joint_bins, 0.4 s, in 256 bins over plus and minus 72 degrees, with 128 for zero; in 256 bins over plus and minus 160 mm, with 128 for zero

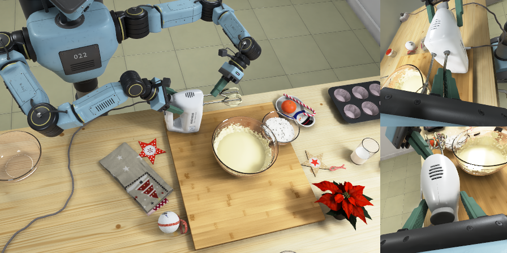R joints 80 -9 -75 89 -114 58 18, 362 282 184, 13 75 -65, 98 -18 -1, 69. L joints 102 98 -97 99 -41 75 -118, 365 432 187, 31 -74 -59, -80 13 -58, 5. Torso joints 346. Camera 1077 -53 1213, -49 27 -83, 38 92 8

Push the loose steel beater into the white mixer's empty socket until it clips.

128 128 128 128 128 128 128 138 128 128 128 130 128 127 129 36 128
